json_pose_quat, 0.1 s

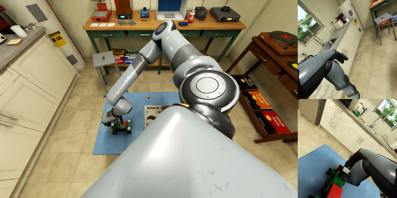R 406 -39 105, 2 2 -100, 67 74 3, 15, tips 17 29 124, 25 61 125, 6 61 125, -14 43 57. L 433 471 413, 1 0 -100, -100 0 -1, 96, tips 17 13 122, 29 -106 123, 6 -107 125, -18 -107 121. Base. Head -46 58. Camera 98 -50 723, 37 -39 -85, -72 -69 0
{"right": {"position": [0.406, -0.039, 0.105], "rotation": [0.007, 0.358, 0.934, 0.012], "gripper": 0.015, "thumb": [0.017, 0.029, 0.124], "index": [0.025, 0.061, 0.125], "middle": [0.006, 0.061, 0.125], "ring": [-0.014, 0.043, 0.057]}, "left": {"position": [0.433, 0.471, 0.413], "rotation": [0.003, -0.706, 0.708, -0.003], "gripper": 0.096, "thumb": [0.017, 0.013, 0.122], "index": [0.029, -0.106, 0.123], "middle": [0.006, -0.107, 0.125], "ring": [-0.018, -0.107, 0.121]}, "base": [0.000, 0.000, 0.000], "head": [-0.810, 1.007]}

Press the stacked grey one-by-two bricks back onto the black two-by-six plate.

{"right": {"position": [0.405, -0.040, 0.120], "rotation": [0.009, 0.362, 0.932, 0.015], "gripper": 0.029, "thumb": [0.017, 0.022, 0.124], "index": [0.026, 0.068, 0.125], "middle": [0.006, 0.069, 0.125], "ring": [-0.014, 0.042, 0.062]}}
